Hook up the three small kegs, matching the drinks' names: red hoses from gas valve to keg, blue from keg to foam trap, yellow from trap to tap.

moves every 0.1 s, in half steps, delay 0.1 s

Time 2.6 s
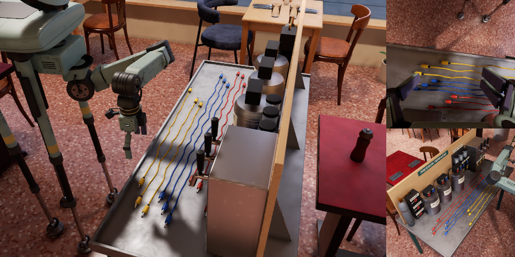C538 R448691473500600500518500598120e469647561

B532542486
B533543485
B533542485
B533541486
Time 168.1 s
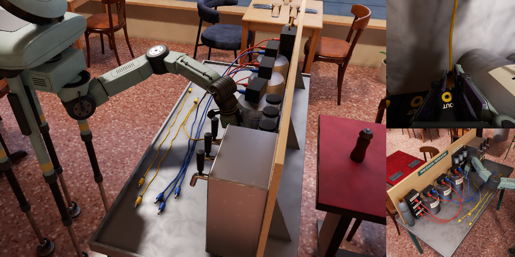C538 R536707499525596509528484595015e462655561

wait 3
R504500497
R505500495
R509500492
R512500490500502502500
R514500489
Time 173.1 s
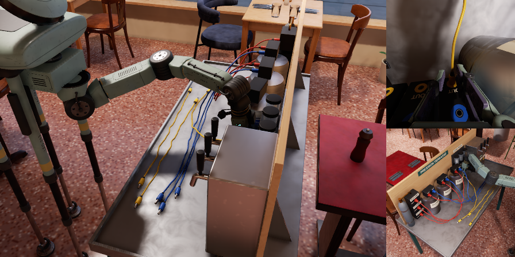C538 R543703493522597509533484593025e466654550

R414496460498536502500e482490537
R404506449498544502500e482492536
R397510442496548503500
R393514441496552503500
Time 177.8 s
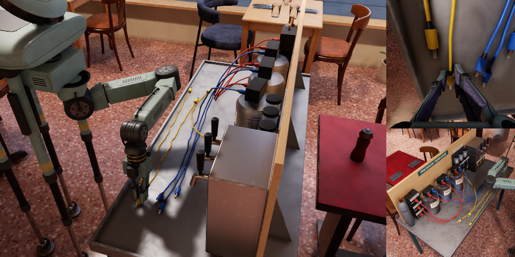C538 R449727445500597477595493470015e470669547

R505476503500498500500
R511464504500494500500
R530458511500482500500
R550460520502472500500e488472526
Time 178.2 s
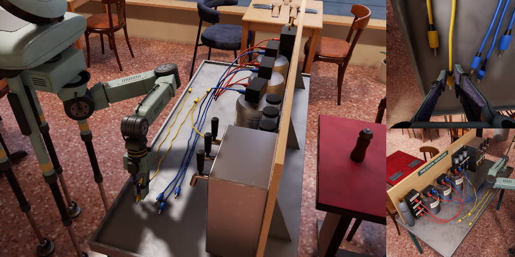C538 R451721446501597477596493474015e470668548

R574468530500458500500e482470536
R587478536500450500500
R596484541500446500500
R600486542500442500500
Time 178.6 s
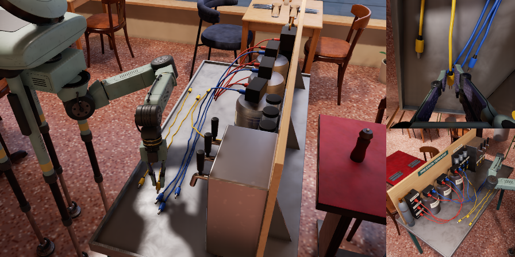C538 R470714455509597479599494512015e465662557

R602486542500442500500e486482523
R600486540500442500500e488478514
R600488542500442498500e491480508
R601488544500442498500
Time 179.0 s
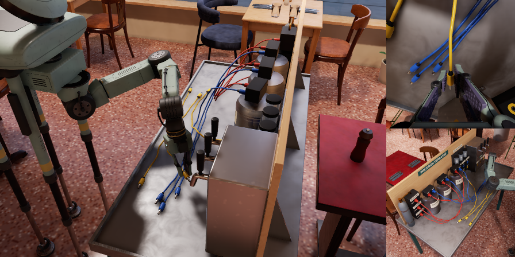C538 R493711464516597485584495554015e463659561

R600486542500442500500
R600486542500442500500
R598488539502446498500e503482481
R595488535502448498500e506484475
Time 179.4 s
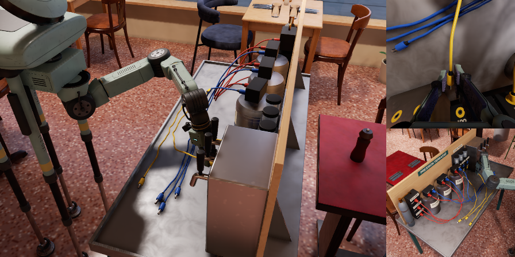C538 R515709473520598493553495584015e463656559

R585490526500458498500e511494470
R578492517500468498500e513498467
R560494504500480498500e513500467
R540498495
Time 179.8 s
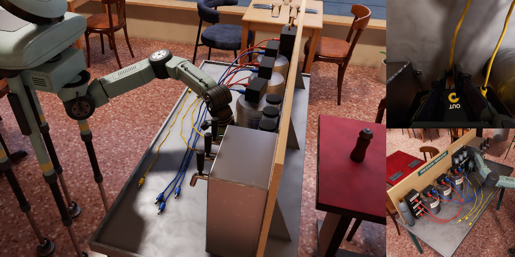C538 R531707478521598498531495595015e465656554

R521500494500498498500
R511500494
hold
hold
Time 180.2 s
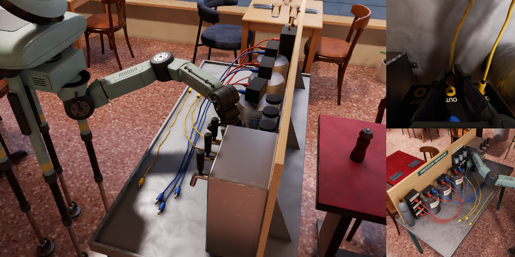C538 R535707477522597498529495596015e467656550

hold
hold
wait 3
R504500501502502502500
R508500501503502504500
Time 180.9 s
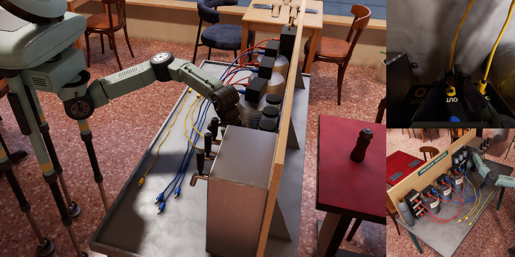C538 R535707477522597498529495596015e467656549

R516500497
R519500495
R519500495
R513500496500500498500
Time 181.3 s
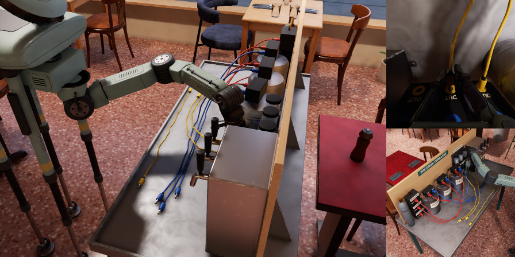C538 R538707476520598499530495595015e468657546

R508500499
hold
hold
R512500496
R515500495
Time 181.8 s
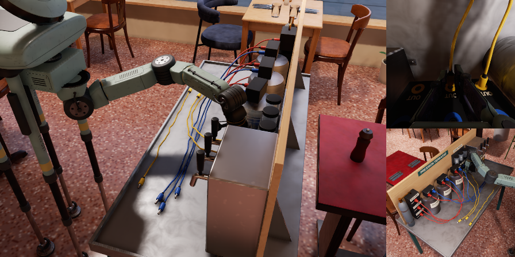C538 R539707476520598499530494595015e469657545

R521500494499500494500
R525500494
R525500494497500494500
R527500493496500490500
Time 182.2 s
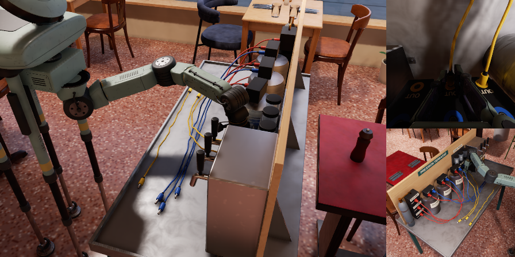C538 R541707475520598500530494595015e469658542

R527500493
hold
R515500495499500494500
R508498499500500498500e498492498
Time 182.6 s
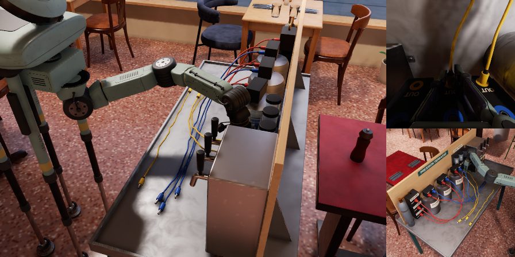C538 R542707475520598500530494595015e470658542

R500498500
R496498501500500500500
R496498501
hold
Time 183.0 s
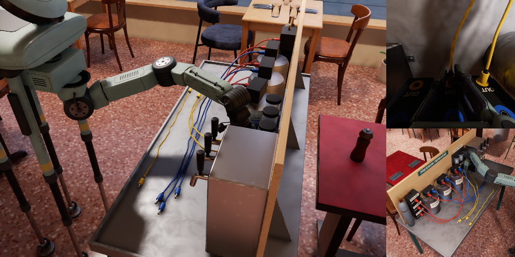C538 R542707475520598500530494595015e469657542

hold
R500498500500500500500
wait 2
R498498500
R498498500500500500510
R498498500500500500509
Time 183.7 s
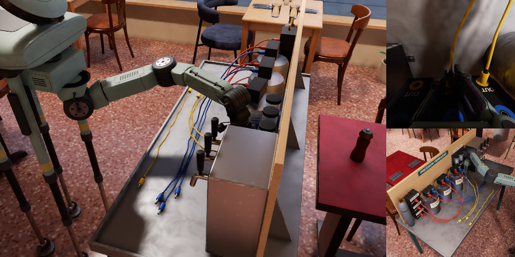C538 R542707475520598500530494595015e469657542

hold
hold
hold
R496498501500500502500
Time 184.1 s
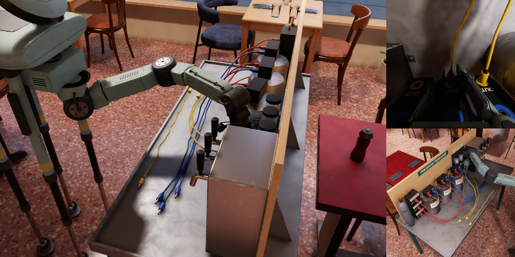C538 R542707475520598500530494595025e469657542

R488490502500502502500
R480480501500504500500
R468476503500508500500
R449478498500518500500
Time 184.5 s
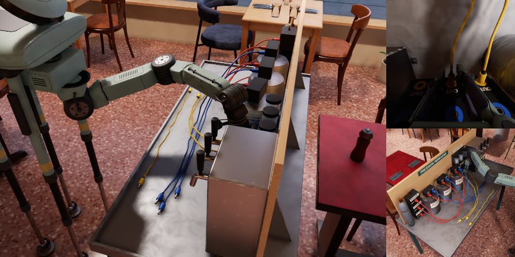C538 R538703476520598499533494594025e468656545

R428484496500528500500e482486548
R409498491500540502500e480492552
R394508487500550502500e479502556
R386514484500556500500e481510554
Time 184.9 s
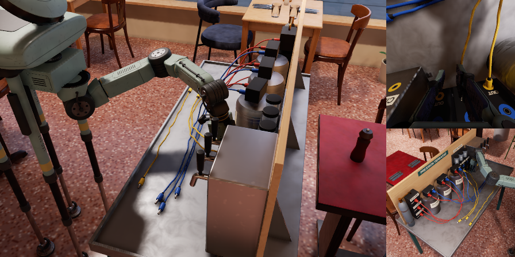C538 R519702474520598494559494581025e464654556

R386516484500558500500e484514547
R384516485500558502500e486516539
R386516484500556502500e489520532
R386516484500558502500e492522526
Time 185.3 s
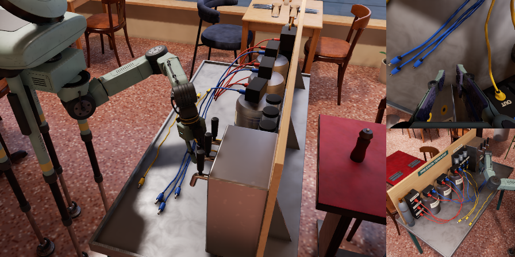C538 R497705471517598487584493554025e461656564

R382516485500560502500e495522519
R384516485498558502500e498522512
R384518485498558502500e501524508
R388516486500556502500e508526499
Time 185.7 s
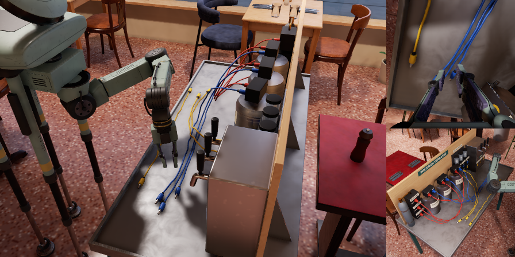C538 R468709467509598480599492507025e459661569

R396514487500552502500e511522492
R413512488498542502500e510516486
R438508490499530504500e510514486
R464504494500520502500e507506493
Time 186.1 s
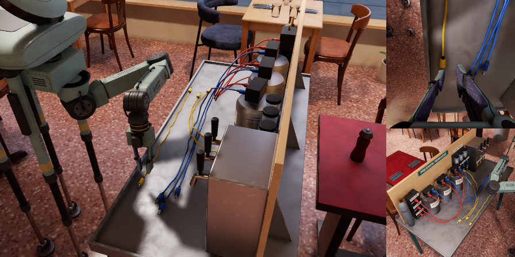C538 R450711465503597478597492478025e461664567

R483502497500510502500
hold
hold
hold
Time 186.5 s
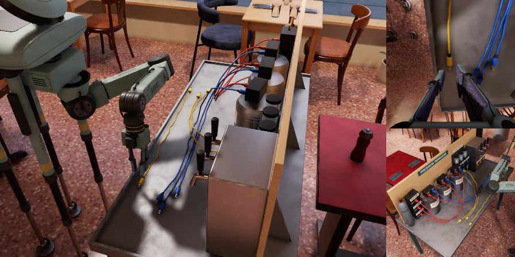C538 R447711464500598478596493472025e462665566

hold
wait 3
R501510504500498500500
R502524510500496498500
R505542515498492498500
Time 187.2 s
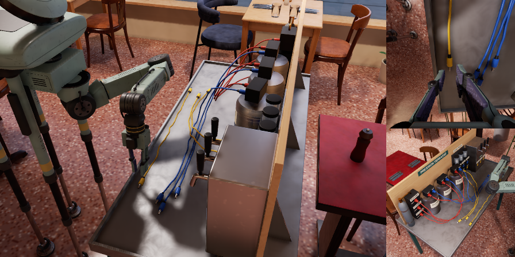C538 R447714465501598478596493473025e461666567

R507556519498490500500
R506556513500492500500
R503546506
R500530502e499506504
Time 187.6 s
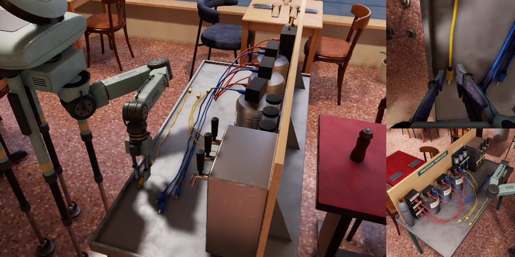C538 R448724468502597477597493478025e460672571

R500514500
R500504500
hold
R500504500500500500490
R500504500500500500490
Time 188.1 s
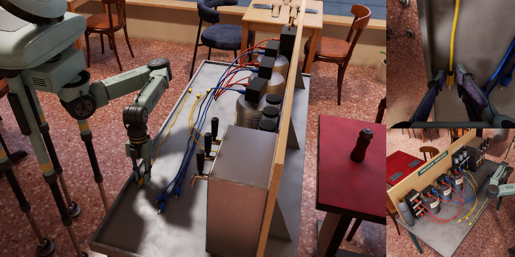C538 R448727468503597477597492478025e460673571

R500504500500500500490
R498504500500500500478
hold
hold
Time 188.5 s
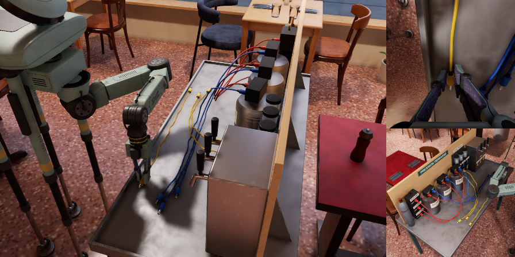C538 R449727468503597477597491478016e460673571

hold
hold
hold
hold
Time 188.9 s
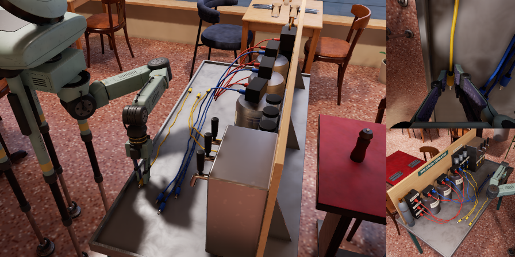C538 R449727468504597477597491478015e460673571

R498500500
R498494500
R502478500500498502500
R510464500500494502500
R526458498500484502500
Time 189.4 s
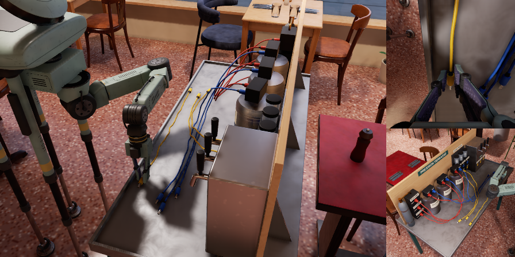C538 R449725468503597477597492479015e460672571

R546458494500474502500
R568466493500462502500e501472492
R580480491501454504500e502472489
R592484491499446504500
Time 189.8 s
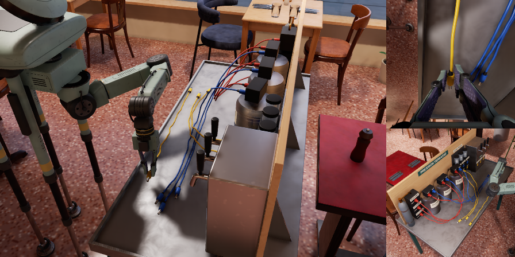C538 R458716467505597478600494498015e460667570

R594486491498444502500
R594486491498446502500
R594486491498444502500e510480474
R596486492498444502500e510476472
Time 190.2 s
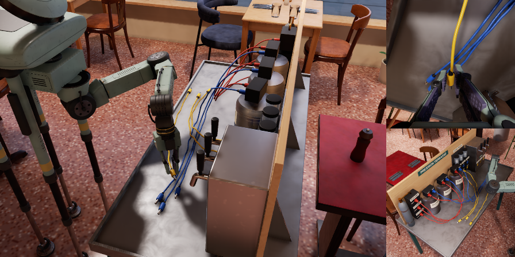C538 R478713465510598481592499538015e462664566

R596486490496444501500e511480468
R596486490496444501500e513486465
R594486491496444501500e514488461
R592486491496446501500e515488457
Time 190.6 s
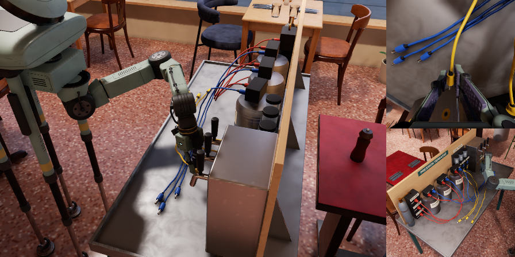C538 R502709463515598485564502577015e465659556

R592488491496450501500e515492455
R581490489496460499500e513496457
R573494488498470498500e513498455
R557494489500482498500e510498462
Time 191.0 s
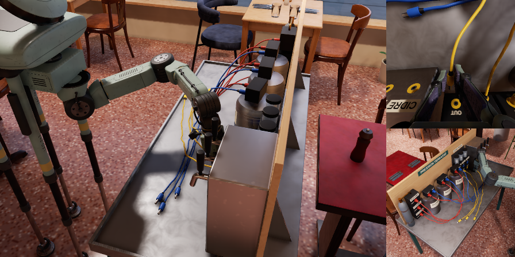C538 R519707461518598488537505593015e467658549

R539498489500492498500e508502472
R521500492e504502485
R512500496
hold
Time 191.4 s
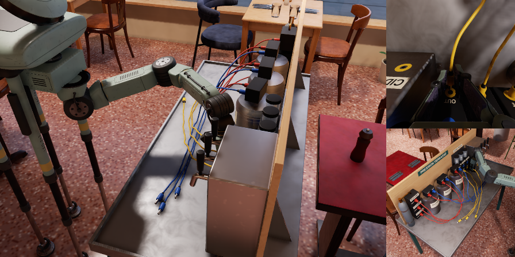C538 R528707459519597489529505596015e469658542

hold
hold
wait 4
R504502497500498502500
R510502496
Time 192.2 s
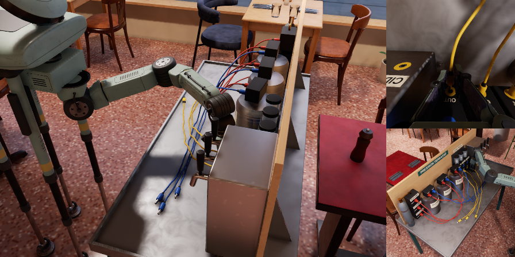C538 R529707459520597489529505596015e469658542

R517502495500498502500
R521500492
R519500495
R515500495500500498500
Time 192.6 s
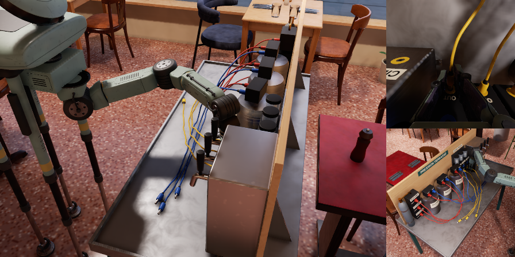C538 R532707458518598489527506596015e470659538

hold
hold
hold
R510498498
R515498495
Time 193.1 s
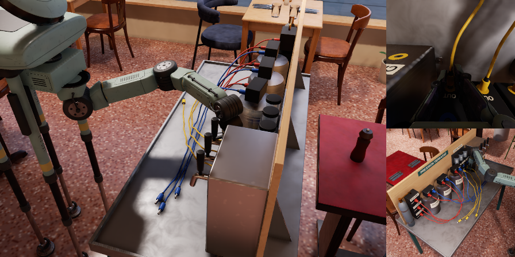C538 R534707458518598490527505596015e471659536

R521500494
R525500494497500496500
R527500493497498494500
R527500493
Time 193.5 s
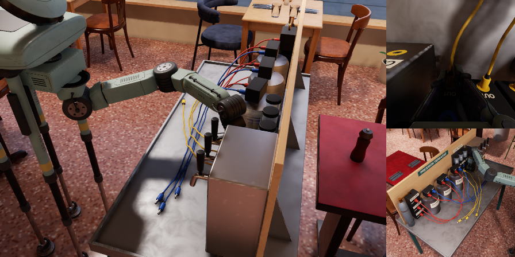C538 R536707457516598489527506596015e471660534

R524500496
R520500497
R516500497
R508498499499500496500
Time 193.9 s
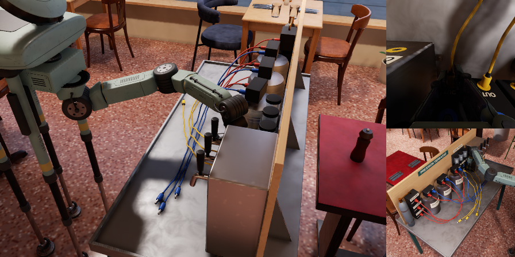C538 R536707457516598490527506596015e471660533

R502498500500500498500
R498498500500500500500e498492502
R496498501
hold
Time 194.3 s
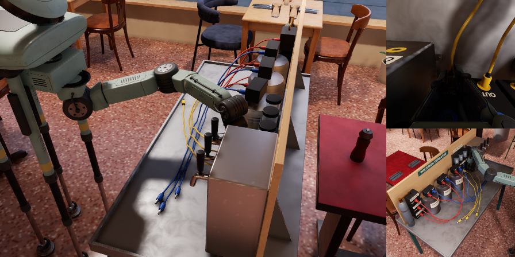C538 R536707457516598490527505596015e471660534

hold
R500500500
hold
hold
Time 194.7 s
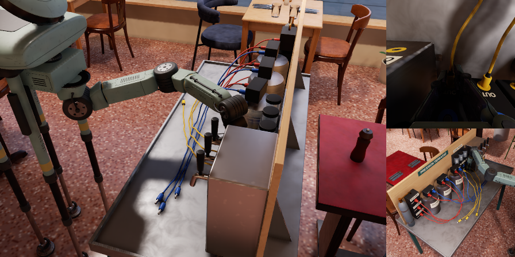C538 R536707457517598490527505596015e471660534

hold
R498500500500500500510
R498500500500500500509
hold
hold
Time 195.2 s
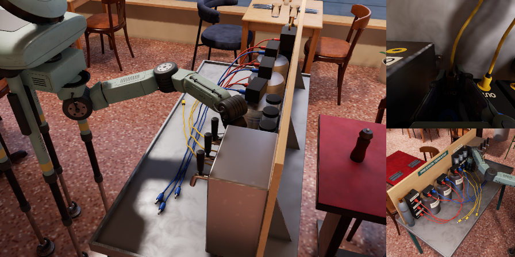C538 R536707457517598490527505596024e471660534

R500498500
R496494501
R490490502500502502500
R485482505
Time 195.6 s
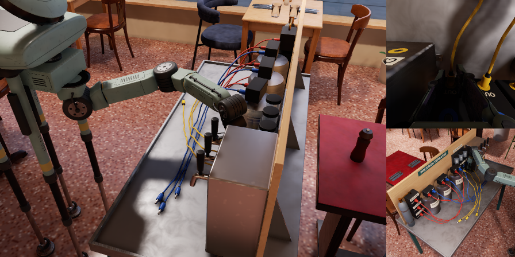C538 R535706457517598490527505596025e471659534

R471476507500506500500
R446476507502514500500
R424482505502522500500e487482545
R407494499502530500500e486488549
